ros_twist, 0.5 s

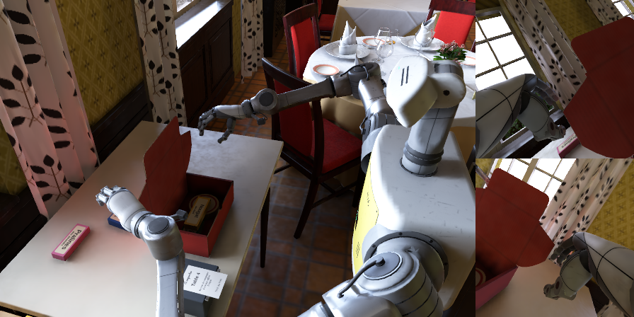R 617 -453 192, 47 21 -85, 84 17 51, 56, tips 13 15 134, 25 86 136, 7 86 135, -11 87 131. L 742 -14 221, 60 -38 -70, -66 27 -70, 55, tips 13 -15 134, 25 -87 136, 7 -86 136, -11 -87 131. Camera 242 650 953, 20 -78 -60, -97 -24 -1

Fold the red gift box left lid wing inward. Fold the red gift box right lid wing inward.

right_twist: {linear: {x: 0.153, y: 0.014, z: 0.043}, angular: {x: 0.09, y: -0.33, z: 0.16}}
right_gripper: {position: 0.056}
right_thumb: {thumb_x: 0.000, thumb_y: 0.000, thumb_z: 0.000}
right_index: {index_x: 0.000, index_y: 0.000, index_z: 0.000}
right_middle: {middle_x: 0.000, middle_y: 0.000, middle_z: 0.000}
right_ring: {ring_x: 0.000, ring_y: 0.000, ring_z: 0.000}
left_twist: {linear: {x: 0.001, y: -0.002, z: -0.001}, angular: {x: 0.00, y: 0.00, z: 0.00}}
left_gripper: {position: 0.055}
left_thumb: {thumb_x: 0.000, thumb_y: 0.000, thumb_z: 0.000}
left_index: {index_x: 0.000, index_y: 0.000, index_z: 0.000}
left_middle: {middle_x: 0.000, middle_y: 0.000, middle_z: 0.000}
left_ring: {ring_x: 0.000, ring_y: 0.000, ring_z: 0.000}
